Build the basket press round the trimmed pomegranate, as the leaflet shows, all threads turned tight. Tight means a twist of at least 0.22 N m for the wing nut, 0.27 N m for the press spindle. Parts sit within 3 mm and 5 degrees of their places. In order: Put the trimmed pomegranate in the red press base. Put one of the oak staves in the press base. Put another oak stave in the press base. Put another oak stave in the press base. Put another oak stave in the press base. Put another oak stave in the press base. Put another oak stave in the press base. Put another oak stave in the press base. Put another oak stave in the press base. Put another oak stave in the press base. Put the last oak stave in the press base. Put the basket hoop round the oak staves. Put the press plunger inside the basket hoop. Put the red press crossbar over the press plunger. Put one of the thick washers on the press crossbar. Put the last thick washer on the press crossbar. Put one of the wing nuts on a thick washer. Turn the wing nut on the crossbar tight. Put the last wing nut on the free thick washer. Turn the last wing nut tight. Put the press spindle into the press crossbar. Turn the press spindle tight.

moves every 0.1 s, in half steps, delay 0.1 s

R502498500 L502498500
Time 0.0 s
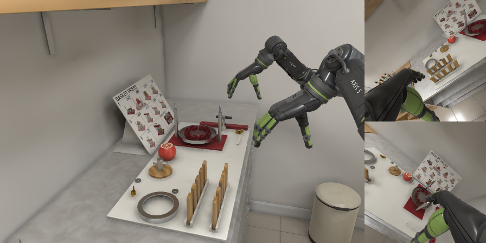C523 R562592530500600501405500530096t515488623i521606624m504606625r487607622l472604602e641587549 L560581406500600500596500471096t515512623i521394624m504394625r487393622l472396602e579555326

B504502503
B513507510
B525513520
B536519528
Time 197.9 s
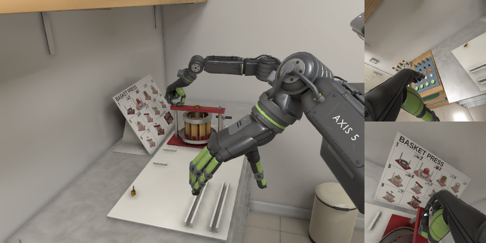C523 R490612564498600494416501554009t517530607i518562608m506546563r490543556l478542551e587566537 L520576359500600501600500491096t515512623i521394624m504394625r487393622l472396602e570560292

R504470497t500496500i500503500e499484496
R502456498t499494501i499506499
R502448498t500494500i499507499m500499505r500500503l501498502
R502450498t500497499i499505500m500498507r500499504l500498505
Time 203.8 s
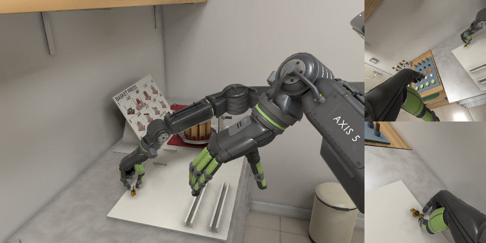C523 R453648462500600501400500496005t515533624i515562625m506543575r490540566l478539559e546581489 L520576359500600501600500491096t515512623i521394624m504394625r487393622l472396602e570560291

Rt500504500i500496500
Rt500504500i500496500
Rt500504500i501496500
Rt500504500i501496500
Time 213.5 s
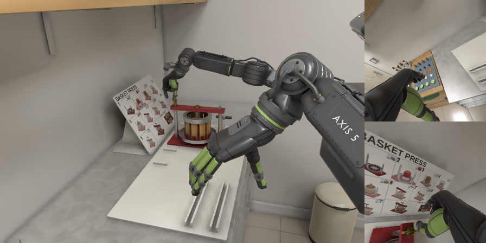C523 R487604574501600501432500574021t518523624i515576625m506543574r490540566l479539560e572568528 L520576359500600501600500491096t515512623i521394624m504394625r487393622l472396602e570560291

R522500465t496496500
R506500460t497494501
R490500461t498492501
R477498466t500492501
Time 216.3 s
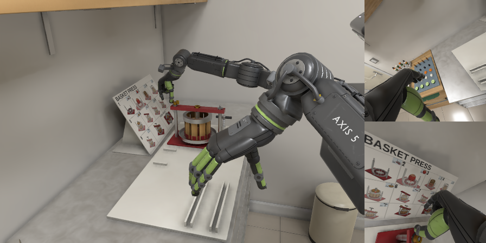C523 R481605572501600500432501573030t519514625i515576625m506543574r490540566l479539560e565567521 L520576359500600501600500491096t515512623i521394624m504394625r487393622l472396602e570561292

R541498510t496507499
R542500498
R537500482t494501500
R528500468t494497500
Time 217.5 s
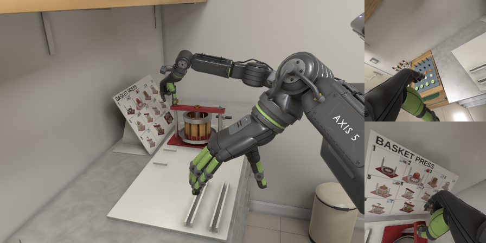C523 R482606566502600500432501573033t512511625i515576625m506543574r490540566l479539560e572569527 L520576359500600501600500491096t515512623i521394624m504394625r487393622l472396602e570561292

R499496535t504507499
R513496536t502508499
R527496531t500508499
R537496521t498507500
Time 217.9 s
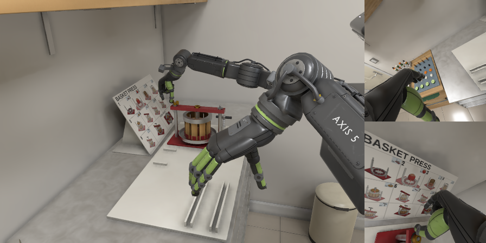C523 R481605573501600500432501573029t519516624i515576625m506543574r490540566l479539560e565568521 L520576359500600501600500491096t515512623i521394624m504394625r487393622l472396602e570561291

R542498506t496505500e559502549
R543500489e556506548
R536502475t494499500e546508536
R522502465t494496500e529506521
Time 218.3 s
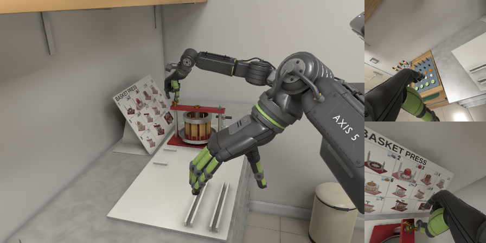C523 R489605573501600501432500574020t518525624i515576625m506543574r490540566l479539560e576569531 L520576359500600501600500491096t515512623i521394624m504394625r487393622l472396602e570560291

R504500458t496494501e514500507
R490498459t498492501
R475498468t501492501
R467498480
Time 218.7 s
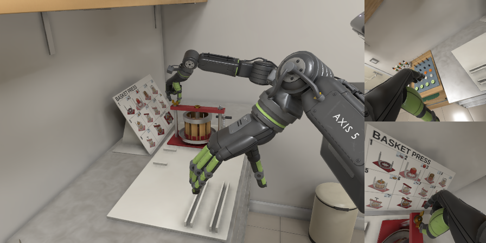C523 R489606566501600501432500574024t510521624i515576625m506543574r490540566l479539560e580569533 L520576360500600501600500491096t515512623i521394624m504394625r487393622l472396602e570560292

R464496495t505496500
R467496509t506499500
R475496517t507502500
R486498521t506505500
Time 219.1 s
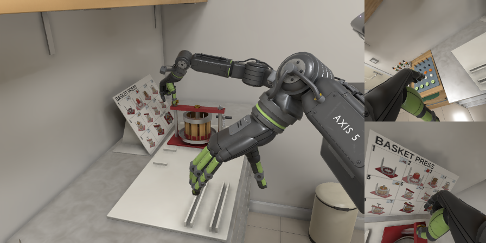C523 R482606566502600500432501573033t513511624i515576625m506543574r490540566l479539560e571569527 L520576359500600501600500491096t515512623i521394624m504394625r487393622l472396602e570560291

R496498519t504507500
R503498516t502509500
R505496513t500511500
R504496511t499513499
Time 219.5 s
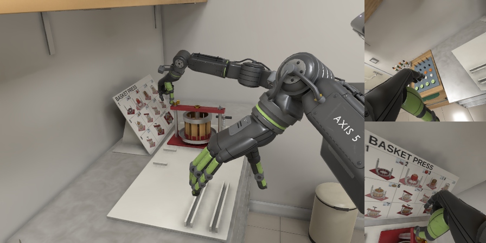C523 R481606569502600500432501573034t519511625i515576625m506543574r490540566l479539560e567568523 L520576359500600501600500491096t515512623i521394624m504394625r487393622l472396602e570560291

Rt497514499
Rt497515499
Rt496515498
R505498507t496515498
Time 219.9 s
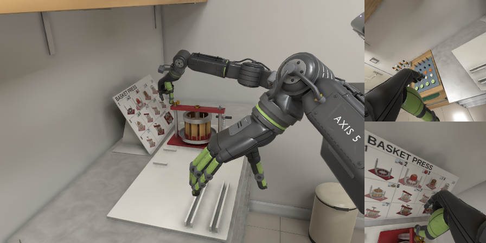C523 R481606570501600500432501573031t519514625i515576625m506543574r490540566l479539560e566568522 L520576359500600501600500491096t515512623i521394624m504394625r487393622l472396602e570560291

Rt495515498
Rt495515498
R505498507
R507498496t495515497
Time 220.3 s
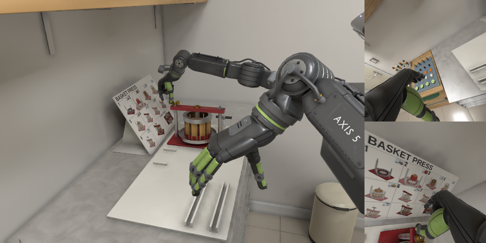C523 R480606569501600500432501573028t517517625i515576625m506543574r490540566l479539560e566568522 L520576359500600501600500491096t515512623i521394624m504394625r487393622l472396602e570560291

R509498486
R510500488t495510498
Rt496503499
Rt497499500
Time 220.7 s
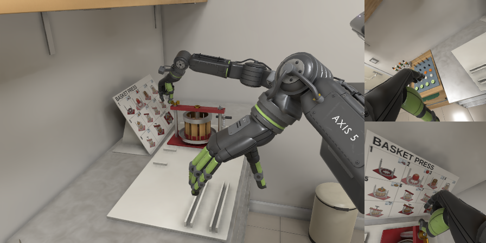C523 R481606567501600501432500574015t514530623i515576625m506543574r490540566l479539560e569569525 L520576359500600501600500491096t515512623i521394624m504394625r487393622l472396602e570560291

Rt497496500
R505496503t499502501i500496500
R505482503t501498501i501497500
R507466503t502511498i502484497m500500498r500500498l500500498
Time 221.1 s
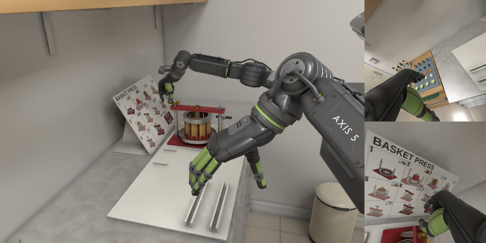C523 R481606567501600500432501574014t515529623i515574625m506543574r490540566l479539560e569569525 L520576359500600501600500491096t515512623i521394624m504394625r487393622l472396602e570560291

R518458500500502500500t503527490i504470490m500500497r500500497
R533462500500504500500t505538481i506462482m500500497r500500497l501500497
R560476502500508500500t503526487i504475488m500500497r500500497l501501497
R586496503500510500500t498484505i498513505m500500503r500500503l500500502
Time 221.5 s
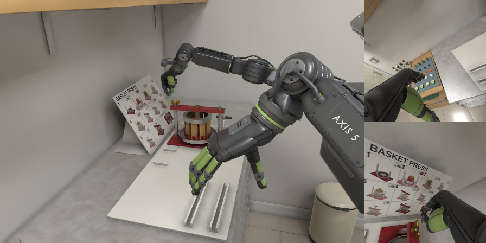C523 R486598568501600501434500575000t517545619i517554620m507543571r490540563l479539557e572566527 L520576359500600501600500491096t515512623i521394624m504394625r487393622l472396602e570560291

R603512506500512500500t498482505m500500502r500500502l500500502e606514562
R611522506500514500500t499483504m500500502r500500502l500499502
R613528504498514498500m500500502r500500501l500500501
R611532504498514498500l500500501
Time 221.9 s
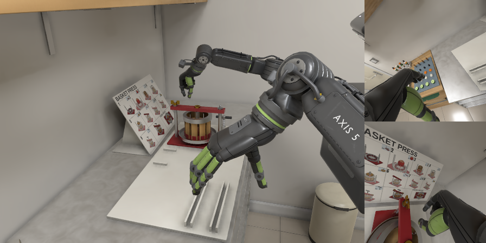C523 R507601569501600501442499581011t515529624i515566625m507543573r491540565l479539558e594569540 L520576359500600501600500491096t515512623i521394624m504394625r487393622l472396602e570560291

R609536505498514498500
R609538505500514500500
R609540505500514500500t500501500
R607542505500512498500
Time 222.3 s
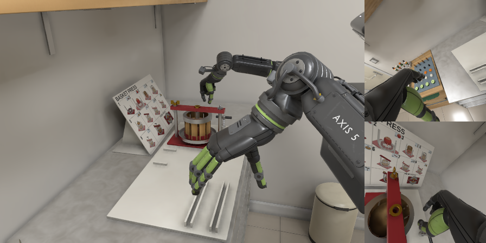C523 R531609570500600501451499587013t515527624i515567625m507543575r490540566l479539559e616574546 L520576359500600501600500491096t515512623i521394624m504394625r487393622l472396602e570560292

R605546504498512498500
R601550504498514500500
R599554505500514500500e586512483 Le500500500
R595560504500514498500t500500501e582510480
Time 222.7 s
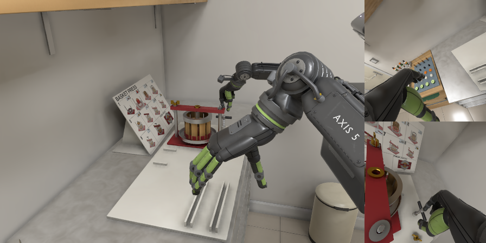C523 R553620572500600501460499591012t515528624i515567625m507543575r490540566l479539559e637576545 L520576359500600501600500491096t515512623i521394624m504394625r487393622l472396602e570560292

R584568502498514500500e567508478 Le500500500
R572576502500514500500
R547566501500510500500
R522552500500506498500
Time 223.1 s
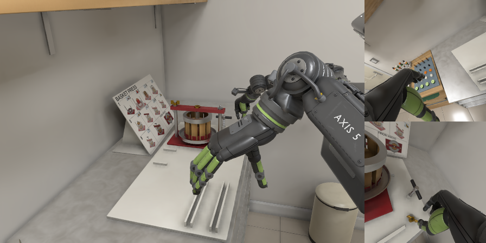C523 R570636572501600501469499595012t515528625i515567625m507543575r490540566l479539559e653578540 L520576359500600501600500491096t515512623i521394624m504394625r487393622l472396602e570560292

R506528501
R502510500500502500500
hold
hold
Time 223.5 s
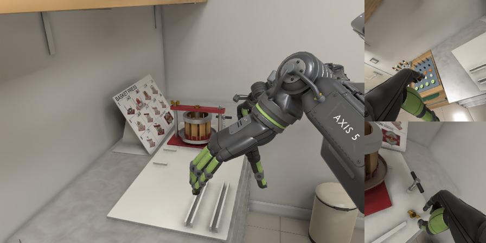C523 R572642573501600501471500596012t515528625i515567625m507543575r490540566l479539559e654577540 L520576359500600501600500491096t515512623i521394624m504394625r487393622l472396602e570560292

R500510498500496500500
R500526498500494500500t500506500i500497501
R500532498500494500500
R500530498500496500500t500506500i500495500
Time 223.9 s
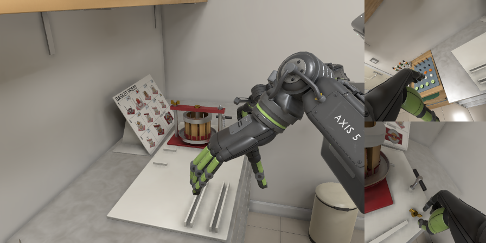C523 R572645573501600501468500595009t515531625i515566626m507543575r490540566l479539559e653577540 L520576359500600501600500491096t515512623i521394624m504394625r487393622l472396602e570560292

R500518498t500506500i501493500
Rt500505500i501494500
Rt500506500i501494500
Rt500506500i501493500
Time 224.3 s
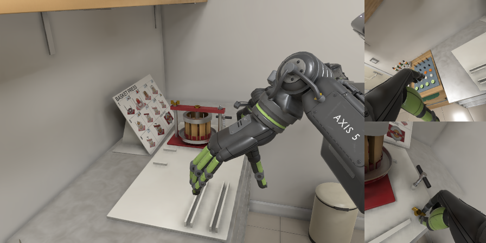C523 R572649573501600500467500594000t515538625i516559626m507543575r490540566l479539559e652577540 L520576359500600501600500491096t515512623i521394624m504394625r487393622l472396602e570560292

Rt499504499i500494499
Rt500506497i500493497m500500499
Rt501511495i502489495m500500497r500500498l500500498
Rt502515494i503487494r500500497l501500497
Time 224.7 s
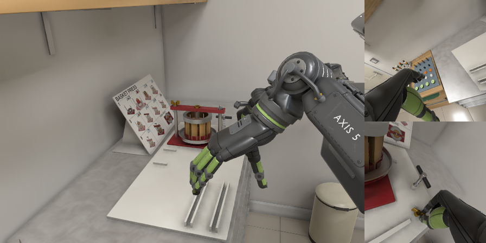C523 R572649573501600501467500594000t515540624i516555626m507543574r490540566l479539559e652577540 L520576359500600501600500491096t515512623i521394624m504394625r487393622l472396602e570560292

Rt502514495i502487495m500500497
Rm500500497r500500497l501501497
R502496500m500500497r500500497
R502486500t502512496m500500497l500500498
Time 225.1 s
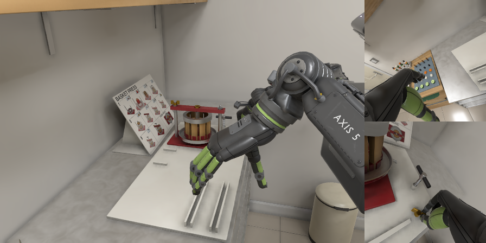C523 R572649573501600500467500594000t515542624i516555626m507543570r491540562l479540555e652577540 L520576359500600501600500491096t515512623i521394624m504394625r487393622l472396602e570560292

R500474498500498500500m500500497r499500497l500500498
R497454495500494500500e513508493
R493432493500490500500m500500497r500501497l500501498
R483414485500484500500
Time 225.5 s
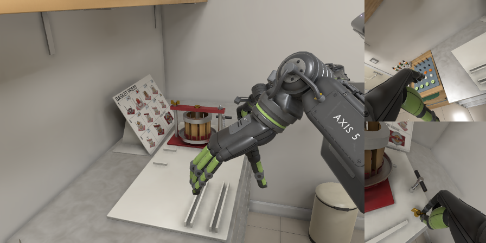C523 R571642572501600500465500594000t515541624i516555626m507543567r490540558l479540553e654577539 L520576359500600501600500491096t515512623i521394624m504394625r487393622l472396602e570560292

R473402475500482500500
R463400469500482500500m500501498r499501499l500501499
R456404464500480500500
R451410459500480500500
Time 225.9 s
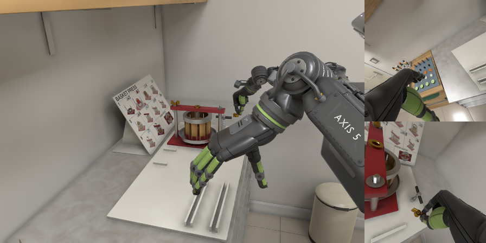C523 R565622567501600500453500588000t515541624i516555626m507544564r490541557l478541551e654577540 L520576359500600501600500491096t515512623i521394624m504394625r487393622l472396602e570560292

R449412457500480500500m500501499r500502499
R444416454500480500500
R442422453500482500500
R446436456500484500500
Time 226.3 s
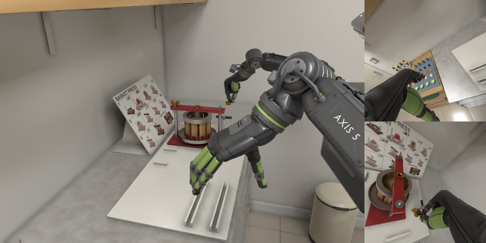C523 R553603558501600500440500580000t515541624i516555626m507545563r490543556l478542551e643576543 L520576359500600501600500491096t515512623i521394624m504394625r487393622l472396602e570560292

R456452462500486500500
R470476473500490500500
R482496483500494500500
R492512491
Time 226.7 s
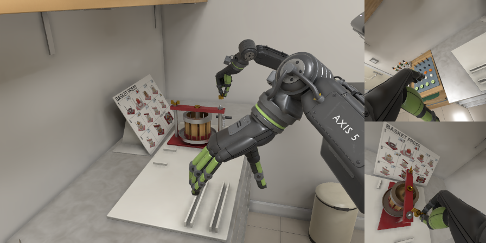C523 R544595551501600500433501574000t515541624i516555626m507545563r490543556l478542551e631574545 L520576359500600501600500491096t515512623i521394624m504394625r487393622l472396602e570560292

R499518496
R504512497
hold
hold
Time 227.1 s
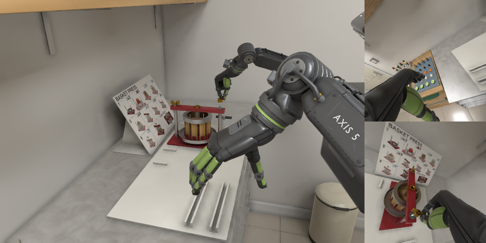C523 R543598550501600500432500574000t515541624i516555626m507545563r490543556l478542551e631574545 L520576359500600501600500491096t515512623i521394624m504394625r487393622l472396602e570560292

R502498500
R500498500498500500500
R500498502494500501500
R498498502493500504500
R500500502495500503500
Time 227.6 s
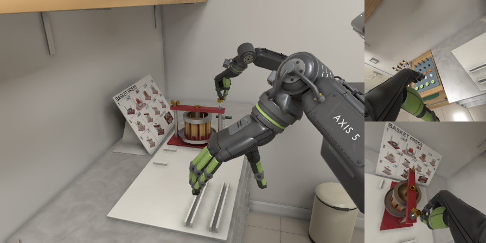C523 R543599551501600498432502574000t515541624i516555626m507545563r490543556l478542551e631574545 L520576359500600501600500491096t515512623i521394624m504394625r487393622l472396602e570560292

R502504500
R502508498
R502510498
R504508497
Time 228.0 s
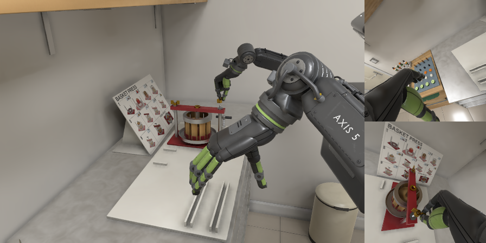C523 R543600551499600496432503574000t515541624i516555626m507545563r490543556l478542551e632575545 L520576359500600501600500491096t515512623i521394624m504394625r487393622l472396602e570560292

hold
hold
hold
R502502498
R502510498
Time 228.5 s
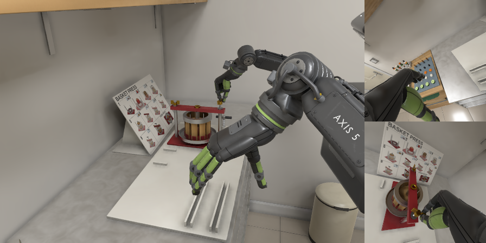C523 R543601551499600496432503574000t515541624i516555626m507545563r490543556l478542551e633575545 L520576359500600501600500491096t515512623i521394624m504394625r487393622l472396602e570560292

R502514500
R502512500
R502506498
hold
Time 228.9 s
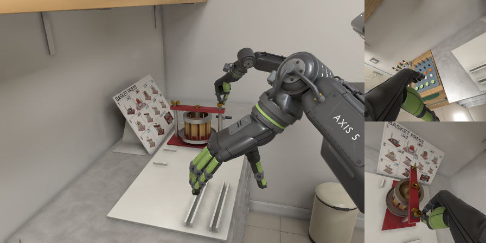C523 R543604551499600496432503574000t515541624i516555626m507545563r490543556l478542551e634575545 L520576359500600501600500491096t515512623i521394624m504394625r487393622l472396602e570560292

hold
Rt503513495
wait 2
R502498498t501507498i501493498
R503498495t499500500i500499500
R501498494t500498500i500502500
R499498494502500500500t500496500i499503499
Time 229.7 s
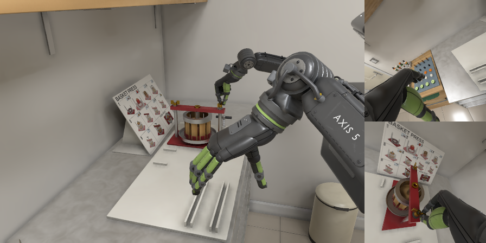C523 R543605551499600496432502574000t515541624i516556626m507545563r490543556l478542551e634575545 L520576359500600501600500491096t515512623i521394624m504394625r487393622l472396602e570560292

R494498491504500499500t501488500i499509499m500500502r500499502l500499501
R490496490506500499500t500479500i499521499m500498507r500497503l501497503
R477496488505500497500i499516500m500499504r500498506l501498505
R467496490504500497500m499499506r500499504
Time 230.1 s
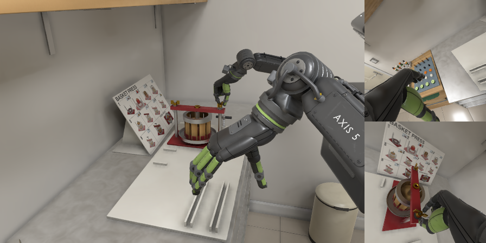C523 R542605549500600498432501574012t515529625i515567625m507545566r490541558l478540552e632575545 L520576359500600501600500491096t515512623i521394624m504394625r487393622l472396602e570560292

R462498493502500500500i500501500m499500506l500500502
R462498502r500500502l500500502
R468498513
R476498521t501501500r500500502
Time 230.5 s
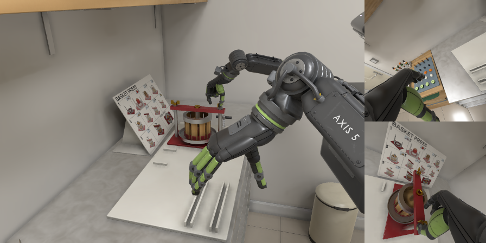C523 R534605549501600500433501574027t514518624i515576625m506544573r490540562l478539556e623574546 L520576359500600501600500491096t515512623i521394624m504394625r487393622l472396602e570560292

R485498529r500500502l501500502
R497498535t502505500r500500502
R511498535t500506500m500500501r500500502
R526498529l500500501
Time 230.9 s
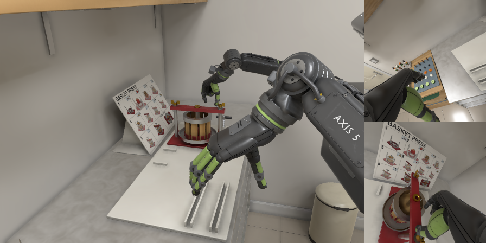C523 R530605555501600500432501574030t516515625i515576625m506544574r490540565l479539559e620574546 L520576359500600501600500491096t515512623i521394624m504394625r487393622l472396602e570560292

R536496517t498505499
R541496502t497503499
R538498486
R531500473t496498500
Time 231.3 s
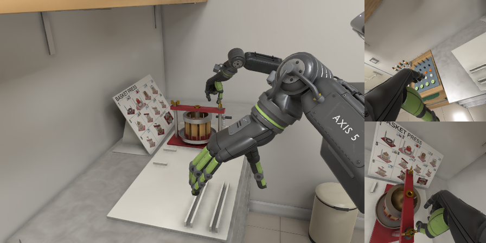C523 R536604558501600500433500574022t518523624i515576625m506544574r490540566l479539560e627574546 L520576359500600501600500491096t515512623i521394624m504394625r487393622l472396602e570560291

R517500464t496495501
R504500460t497493501
R489498464t499492501
R476498470t501493501
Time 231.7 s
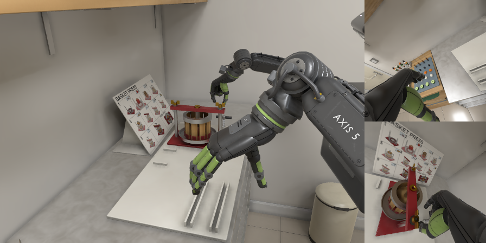C523 R540605552501600500433500574022t512523624i515576625m506544574r490540566l479539560e630574546 L520576359500600501600500491096t515512623i521394624m504394625r487393622l472396602e570560292

R466498482t503495500
R462498495t504497500
R465496511t506500500
R474496524
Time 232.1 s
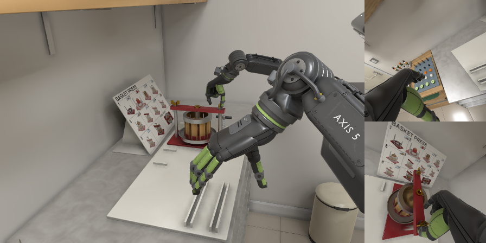C523 R534605549501600500432501574031t511513624i515576625m506544574r490540566l479539560e623575546 L520576359500600501600500491096t515512623i521394624m504394625r487393622l472396602e570560292

R488496533t505505500
R501498536t503507500
R517498533t501508500
R530498527t499508500
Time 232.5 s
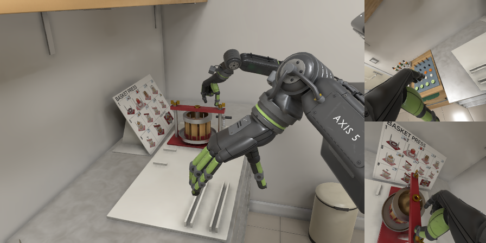C523 R530605555501600500432501574032t518513625i515576625m506544574r490540566l479539560e621575546 L520576359500600501600500491096t515512623i521394624m504394625r487393622l472396602e570560291

R539498513t497507499
R540498498t495504499
R537498482t494501500
R529500472t494497500
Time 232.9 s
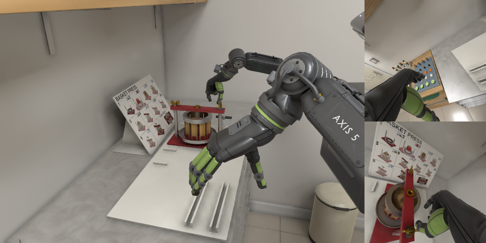C523 R537605558501600500433500574021t519524624i515576625m506544574r490540566l479539560e627574546 L520576359500600501600500491096t515512623i521394624m504394625r487393622l472396602e570560291

R515500462t495495501
R500500459t497493501
R483498465t500492501
R472498473t502492501
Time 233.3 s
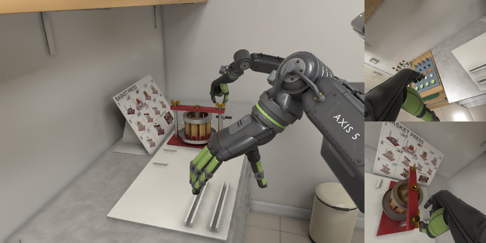C523 R540605552501600500433500574021t511523624i515576625m506544574r490540566l479539560e630574546 L520576359500600501600500491096t515512623i521394624m504394625r487393622l472396602e570560292

R465498487
R464496501t505497500
R469496516t506500500
R477498527t506503500
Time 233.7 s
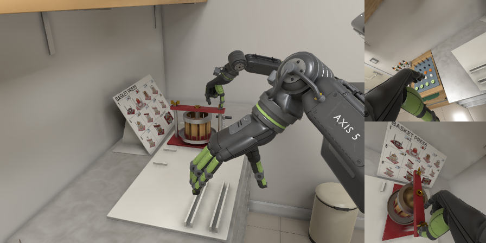C523 R533605549501600500432501574032t511513625i515576625m506544574r490540566l479539560e622575546 L520576359500600501600500491096t515512623i521394624m504394625r487393622l472396602e570560292

R493498534t505506500
R507498535t503508500
R523496532t501509500
R533496522t498508499
